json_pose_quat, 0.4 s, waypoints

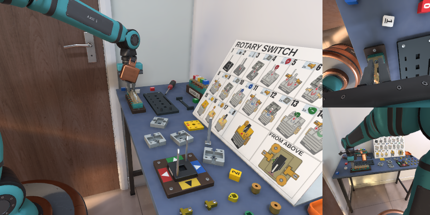R 510 367 832, 0 0 -100, 99 13 0, 12. Camera 488 -515 1119, 17 90 -40, 98 -19 0
{"arm": {"position": [0.510, 0.367, 0.832], "rotation": [0.000, -0.658, -0.753, 0.001], "gripper": 0.012}}

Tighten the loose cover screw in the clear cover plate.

{"arm": {"position": [0.510, 0.369, 0.830], "rotation": [-0.002, -0.213, -0.977, -0.002]}}
